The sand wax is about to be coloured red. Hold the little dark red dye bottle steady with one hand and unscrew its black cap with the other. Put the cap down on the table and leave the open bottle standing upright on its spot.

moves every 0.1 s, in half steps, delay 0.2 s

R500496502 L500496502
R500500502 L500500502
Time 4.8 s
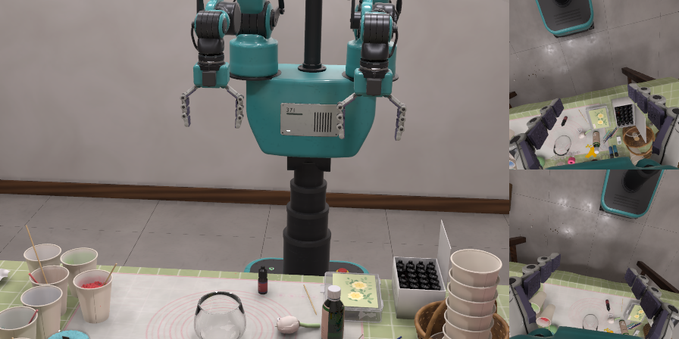C521 R471643686500600500600500490116e489515761 L565638649500600500600500490116e578523738

R500510502e499516494 L500510502e499518496
R500526502e499532496 L500526502e499532496
R502542502e499548494 L500542502e499548494
R502556502e498556490 L500556502e499556492
R502558502e498558488 L500558502e499558492
R500554502e498556490 L500554502e499556492
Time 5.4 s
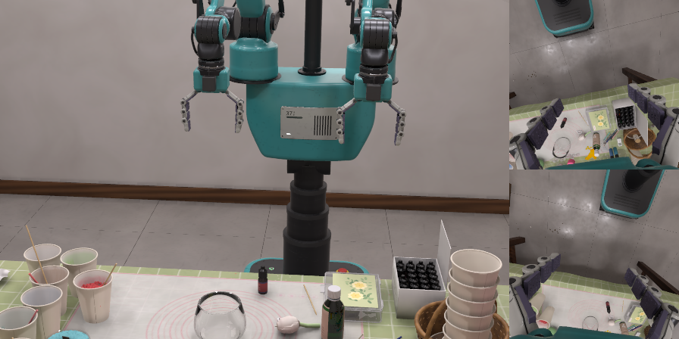C521 R471647686500600500600500490116e489518760 L565642649500600500600500490116e578527738

R500548502e499554496 L500548502e499554496
R500546502e499554496 L501546504e499554496
R500550502e499556494 L502550502e499556496
R500550502e499556494 L502550502e499556494
R500548502e499554496 L502548502e499556496
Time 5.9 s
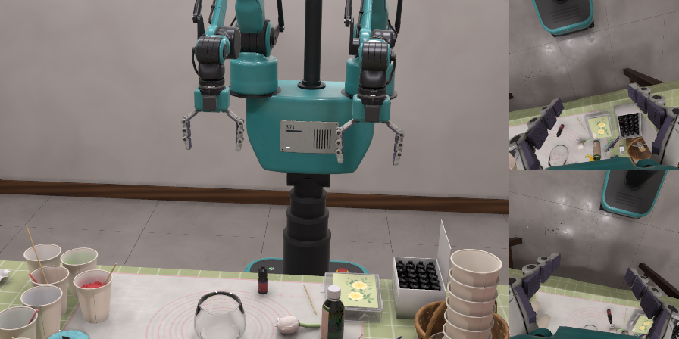C521 R472658686500600500600500490116e488530759 L565654649500600500600500490116e578538737

R500546502e500554498 L500548502e500556498
R501548504e500554498 L500548502e499556496
R500548502e499554496 L500548502e499556496
R500544502e500552498 L500544502e500554498
R500534502e501548506 L500534502e500548502
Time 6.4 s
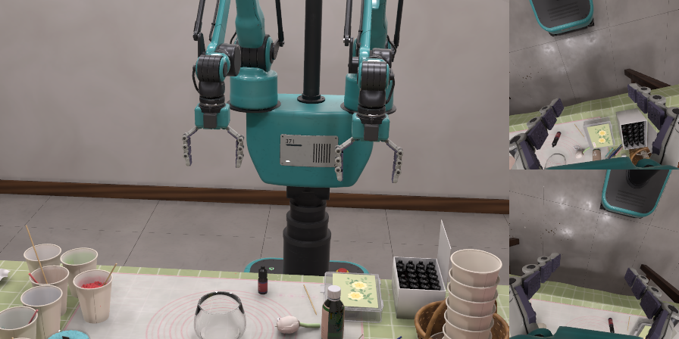C521 R472670686500600500600500490116e488541759 L565666649500600500600500490116e578549737

R500520502e501532504 L500518502e500534502
hold
hold
R502498502
hold
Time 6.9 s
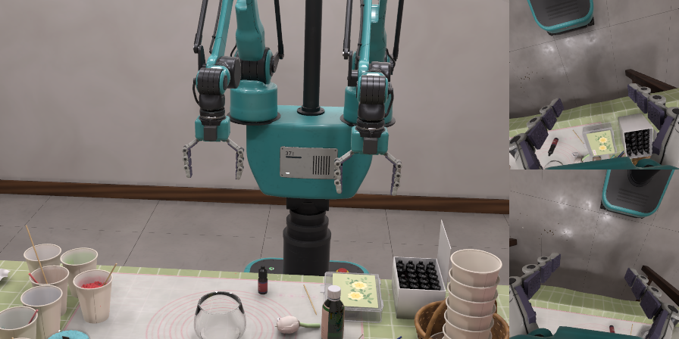C521 R471677686500600500600500490116e489550761 L565673649500600500600500490116e578558738

hold
R504496487500510500460 L491502493497492505460
R508492470500524500460 L477504483493482509460
R513488443500548500460 L458508464489462520460
R518484424500568500460 L444512450487446530460
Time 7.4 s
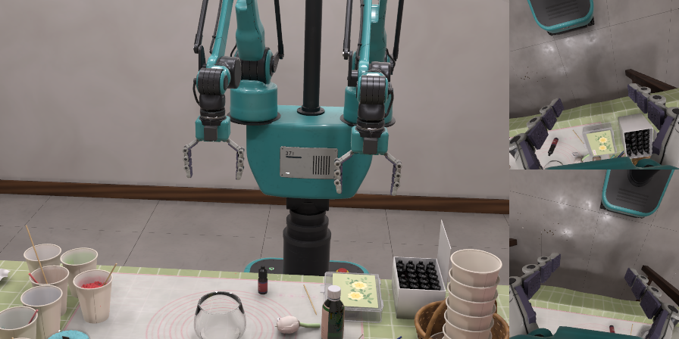C521 R472677685500600500599500489115e489550760 L565673649500600500600500491116e578558738

R523482413498586500473 L434514443486432541464
R525482411498594500500 L434512443487424547500
R523482415498600500500 L437510447490420550500
R522482418498600500500 L439510449494418554500
R520482422498602500500 L442510452499420557500
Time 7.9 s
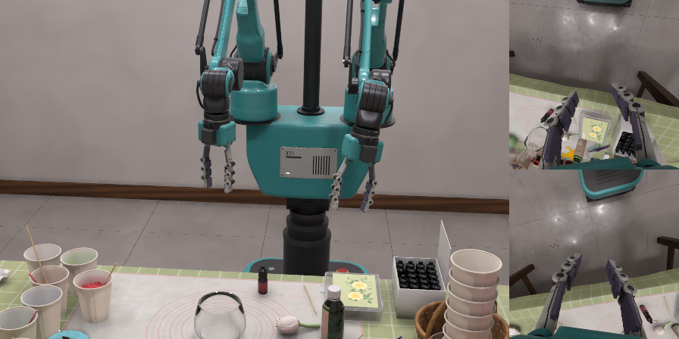C521 R475675670500600500582500443049e490554753 L553676639480597487593522529053e578560734

R518484422498602500500 L444508452503422560500
R518484424498602500500 L446508454508424562500
R519484426498602500500 L448506455512426563500
R519484426498602500500 L448508455514428565500
R519484426498602498500 L448506455517432568500
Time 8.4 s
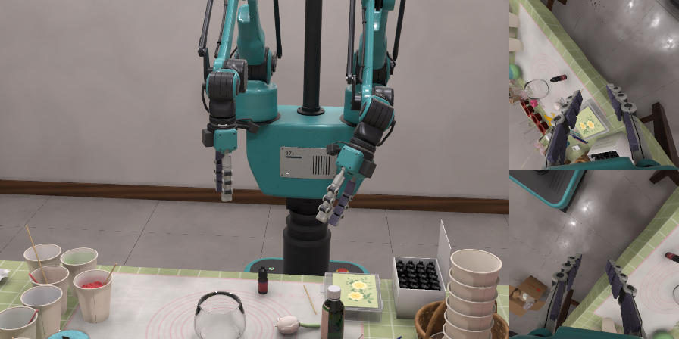C521 R479672654500600501528501404049e491560744 L542679629458586470552550569050e579565730

R520484424498600498500 L447506456521434570500
R520484422498600500500 L447508456523438571500
R522484418498602500500 L446512454527440571500
R521482414498600500500 L448516453527442571500
R521482414498592500500 L450524455529446570500
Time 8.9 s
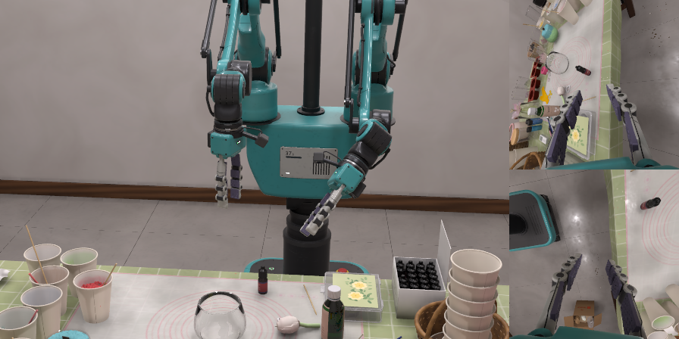C521 R484669635500600501448501415049e492568734 L529681618440563451478546586050e577573722

R522484418498582500500 L453532459526454565500
R519492428498564500500 L460538466520466550500
R517502441498544500500 L469538472513478532500
R510514462498524500500 L477534481
R507522479 L484528488
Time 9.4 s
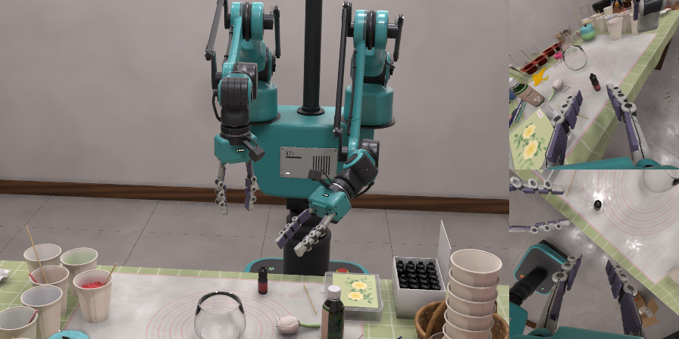C521 R488666619500600501408500460049e494584722 L519686609435545439435510576050e572587713

R503522493 L491522493
R502516500 L495514495
R500508502
hold
hold
